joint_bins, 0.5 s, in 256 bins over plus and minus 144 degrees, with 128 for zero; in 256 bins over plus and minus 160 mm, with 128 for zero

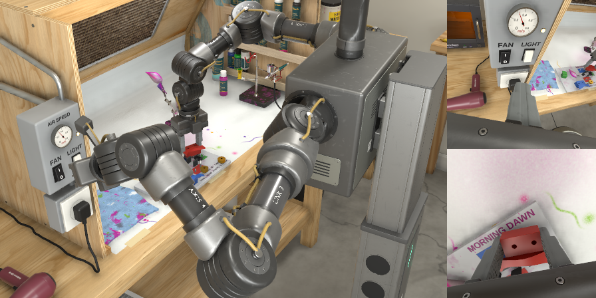R joints 93 6 -116 80 -65 7 10, 557 -83 35, 0 0 -100, -43 -91 0, 51. L joints 120 106 -79 120 -72 22 89, 399 523 363, 73 -38 -57, -47 -88 0, 0. Torso joints 721. Base. Camera -316 1232 1025, 42 -73 -53, -87 -49 -1

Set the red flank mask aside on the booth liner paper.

131 133 132 134 124 128 146 98 128 128 128 128 128 128 128 0 127 128 128 128
